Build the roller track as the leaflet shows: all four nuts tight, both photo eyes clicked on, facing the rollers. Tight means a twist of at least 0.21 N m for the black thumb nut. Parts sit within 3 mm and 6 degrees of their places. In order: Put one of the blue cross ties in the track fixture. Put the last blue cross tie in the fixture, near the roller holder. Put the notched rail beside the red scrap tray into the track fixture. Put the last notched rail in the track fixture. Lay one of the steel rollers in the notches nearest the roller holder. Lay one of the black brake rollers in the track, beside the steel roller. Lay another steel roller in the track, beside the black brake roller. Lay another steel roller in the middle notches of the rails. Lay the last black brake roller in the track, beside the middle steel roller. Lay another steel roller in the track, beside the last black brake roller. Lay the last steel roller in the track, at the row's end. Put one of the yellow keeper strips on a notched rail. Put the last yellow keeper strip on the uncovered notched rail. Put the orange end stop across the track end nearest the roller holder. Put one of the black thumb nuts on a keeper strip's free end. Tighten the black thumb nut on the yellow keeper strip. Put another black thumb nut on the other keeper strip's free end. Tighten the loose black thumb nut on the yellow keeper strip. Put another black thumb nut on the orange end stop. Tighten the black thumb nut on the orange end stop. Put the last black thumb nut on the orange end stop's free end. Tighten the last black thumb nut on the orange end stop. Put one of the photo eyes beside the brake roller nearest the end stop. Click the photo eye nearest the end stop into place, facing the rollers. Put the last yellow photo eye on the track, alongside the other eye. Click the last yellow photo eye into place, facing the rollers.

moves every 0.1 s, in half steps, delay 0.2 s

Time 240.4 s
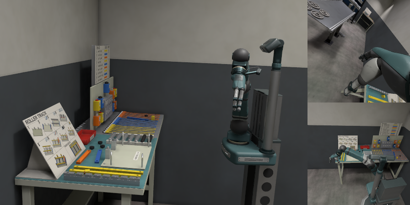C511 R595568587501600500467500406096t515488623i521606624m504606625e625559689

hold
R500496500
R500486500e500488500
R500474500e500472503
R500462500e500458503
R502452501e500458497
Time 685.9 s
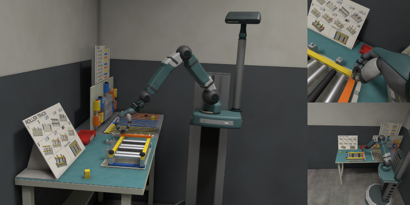C511 R460633703496593464401499510020t515528624i524561625m506564625e547520742

Rt502512497i499495499m500496499
hold
hold
R498502499503496500500t501506499i499497499m500498500
R500502497507492501500t499500500i500500499m500499500
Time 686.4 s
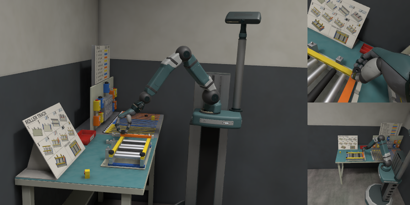C511 R460634703496593464401499510020t515528624i524561626m506564625e547521742

R500502497514484501500t500498500i500502500m500502500
R500502497519478502500t500496500i500504500m500504500
R500502497522474502500t500494500i500509500m500507500
R498500496522472502500m500505500
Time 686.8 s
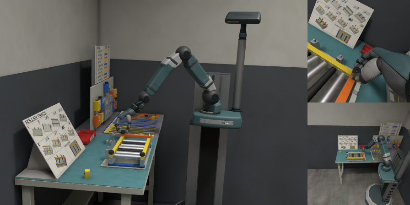C511 R460635703498596471400498502023t515526624i524563625m506565625e547521742

R500500497523472503500t500499500i500505500
R501500496522472502500
R501500496522472502500
R501500496520472501500
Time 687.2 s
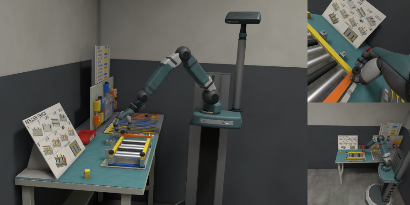C511 R460635704500599486402497483034t515522624i524571625m506571625e546521741

R501500498516478503500
R504500495510484500500
R524500476504488501500
R542500464501488498500
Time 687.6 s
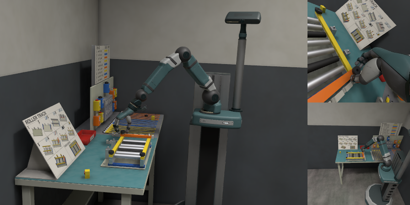C511 R460635704500600499406499466034t515523624i524571625m506571625e546522740

R528500494500498500500
R497500539500508500500
R475500567500514500500
R469502570501514498500m499492499
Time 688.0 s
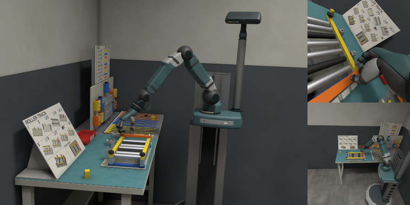C511 R466635701500600500408500462036t515523624i524571625m507575626e548520739

R458500536m500493499
R448500492500502500500i498493499m500499500
R466500460500496500500i499498500
R497500449500492500500
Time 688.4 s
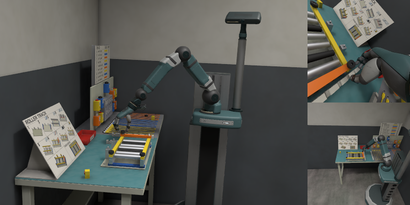C511 R458635710500600500405500468033t515523624i524572625m506570625e546521742

R520498447499490502500
R527500444499490502500t508503500
R543500463499492502500t511509500
R558502495t508510499
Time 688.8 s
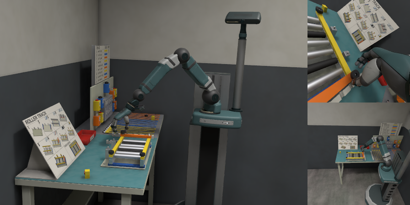C511 R458635700500600500407500463042t508514625i523571625m506571625e544524739

R537498534500504500500t501503500
R499498558500510500500t498500500
R473502568501514498500t497498500
R471504572501514498500m499493498
